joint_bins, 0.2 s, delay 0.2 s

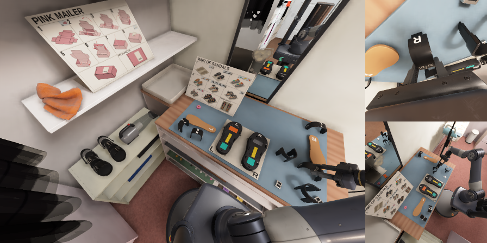R joints 42 62 59 33 80 -129, 527 -258 69, 16 59 -79, -97 26 0, 41. Torso joints 511. Base. Camera 1 194 708, 48 34 -80, 58 -82 0

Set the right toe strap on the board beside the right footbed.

128 128 128 128 128 128 131 128 128 128 128
